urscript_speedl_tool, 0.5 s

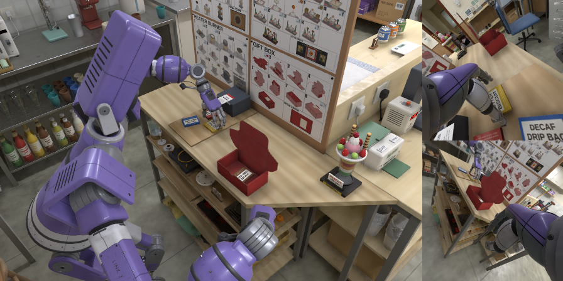R 84 813 534, 5 99 16, 26 -17 95, 25, tips 15 27 124, 24 67 126, 7 67 126, -10 40 66. L -53 902 1167, 0 100 0, -59 0 81, 95, tips 15 8 124, 21 -102 126, 4 -101 125, -13 -102 121. Base. Camera 1800, -4 66 75, 100 6 0

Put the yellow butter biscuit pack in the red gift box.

speedl(in_tool([0.000, 0.000, 0.000, 0.00, 0.00, 0.00]), a=5) # right
rq_move(187) # right
set_thumb([0.000, 0.000, 0.000]) # right
set_index([0.000, 0.000, 0.000]) # right
set_middle([0.000, 0.000, 0.000]) # right
set_ring([0.000, 0.000, 0.000]) # right
speedl(in_tool([0.001, -0.001, 0.041, 0.00, 0.00, 0.00]), a=5) # left
rq_move(4) # left
set_thumb([0.000, -0.003, -0.001]) # left
set_index([0.000, 0.000, 0.000]) # left
set_middle([0.000, 0.003, 0.000]) # left
set_ring([0.000, 0.003, 0.000]) # left
set_base([0.000, 0.000, 0.000])
